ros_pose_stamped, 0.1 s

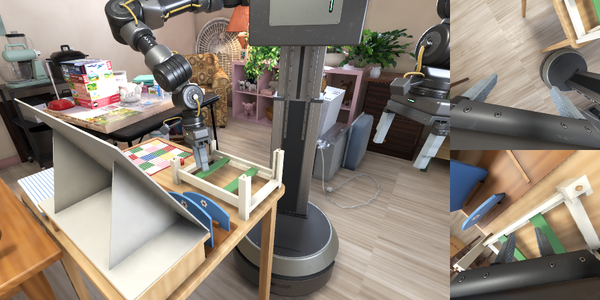R 445 -244 98, 13 19 -97, -69 -69 -23, 40. L 473 244 231, 8 -15 -99, -89 -45 0, 110. Base. Camera 1055 44 491, -84 -29 -46, -31 95 -3
right_pose: {position: {x: 0.4454, y: -0.2440, z: 0.0984}, orientation: {x: -0.919, y: 0.377, z: -0.023, w: 0.115}}
right_gripper: {position: 0.0396}
left_pose: {position: {x: 0.4732, y: 0.2441, z: 0.2312}, orientation: {x: 0.847, y: -0.524, z: 0.073, w: 0.045}}
left_gripper: {position: 0.1100}
base: {forward: 0.0000, left: 0.0000, turn_left: 0.000}

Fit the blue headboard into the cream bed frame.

right_pose: {position: {x: 0.4727, y: -0.2410, z: 0.1083}, orientation: {x: -0.885, y: 0.454, z: -0.018, w: 0.097}}
left_pose: {position: {x: 0.4731, y: 0.2442, z: 0.2311}, orientation: {x: 0.847, y: -0.524, z: 0.073, w: 0.045}}
